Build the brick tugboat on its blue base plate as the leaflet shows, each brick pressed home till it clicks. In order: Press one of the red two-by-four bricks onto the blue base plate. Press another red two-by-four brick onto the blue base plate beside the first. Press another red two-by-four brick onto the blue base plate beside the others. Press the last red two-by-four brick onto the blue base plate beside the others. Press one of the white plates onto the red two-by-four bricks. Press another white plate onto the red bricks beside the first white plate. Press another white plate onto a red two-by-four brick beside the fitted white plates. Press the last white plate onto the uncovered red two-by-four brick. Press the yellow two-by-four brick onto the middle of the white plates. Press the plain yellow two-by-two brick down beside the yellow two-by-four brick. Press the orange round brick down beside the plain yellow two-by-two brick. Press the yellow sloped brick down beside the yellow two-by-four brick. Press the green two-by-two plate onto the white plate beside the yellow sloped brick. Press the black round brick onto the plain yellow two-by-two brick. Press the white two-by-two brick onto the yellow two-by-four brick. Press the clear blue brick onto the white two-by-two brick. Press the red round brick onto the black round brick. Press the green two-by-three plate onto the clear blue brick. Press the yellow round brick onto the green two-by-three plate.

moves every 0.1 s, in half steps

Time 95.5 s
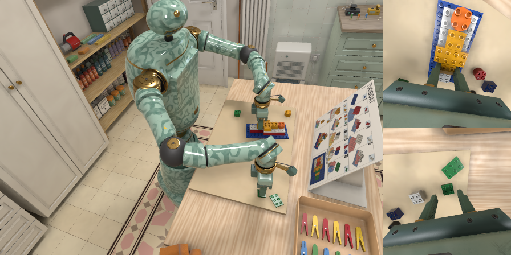C543 R542702370501600500483500401048e471638368 L559702454501600500487500401030e555644526

L500526500499500498500
L502502499500500500500
hold
hold
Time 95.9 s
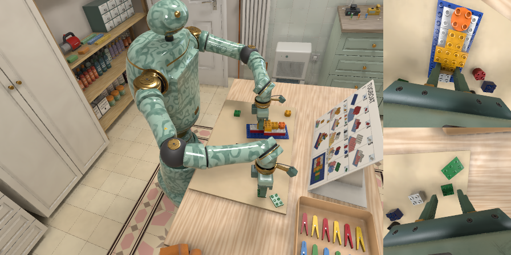C543 R543703370500600500483500401048e471638368 L559702454501600500487500401030e555644526

hold
hold
R500518500 L498500501
R500538500 L498498501
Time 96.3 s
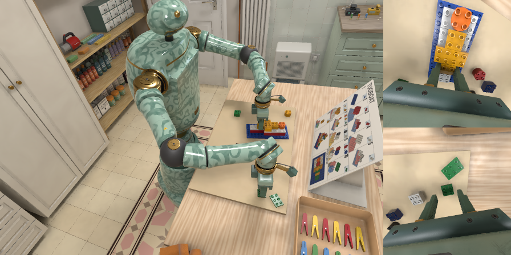C543 R543704370500600500483500401048e471639368 L559702454501600500487500401030e555644526

R500538500
R500528500
R501516502
R498508501
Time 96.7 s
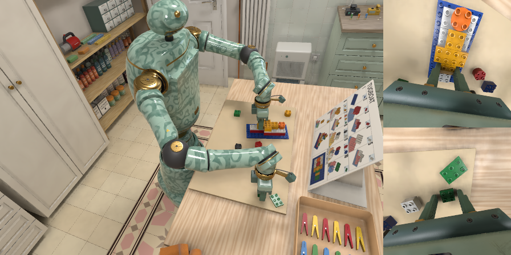C543 R543711370500600500483500401048e472642369 L559702454501600500487500401030e555644526

hold
hold
R500498500500500500460 L500498500500500500516
R500498500500500500460
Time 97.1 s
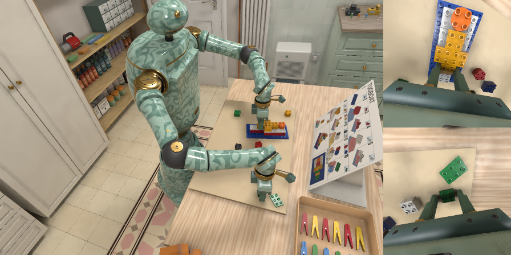C543 R543711369500600500483500401043e471642369 L559701454501600500487500401039e555644526

R499498503500500500460
R499500503500500500490
R499496503500500500490 L498498501
R500476509500500500490 L498486501
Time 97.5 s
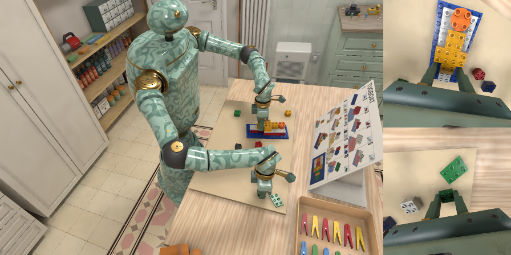C543 R543711370500600500483500401031e471642369 L559701454501600500487500401046e555644526

R501456524 L497472504
R503456557500498500500 L485460524500496500500
R506466585 L471458549500492500500
R507476600 L461472572500488500500
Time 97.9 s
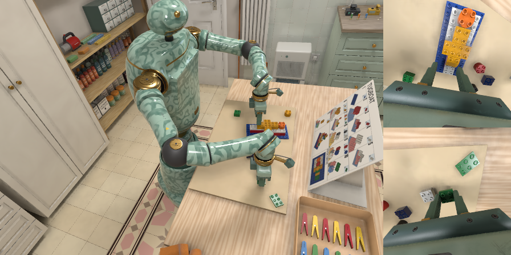C543 R544702381501600499484500401031e473639369 L556694459501600500490500401046e558639531

R507482605 L452490586501486502500
R508486602 L450498589501486502500
R508486602500498500500 L448500590501486502500
R509486604 L446502591501486502500
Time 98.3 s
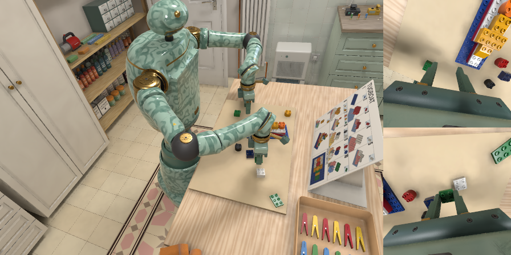C543 R546699404501600499485499401031e481637373 L545692478501600499501499400046e561636548

R508486602503498501500 L446502591501486502500
R506486603503498501500 L448502590502484504500
R506486603 L450504587502486504500
R508486602 L460510566501490502500
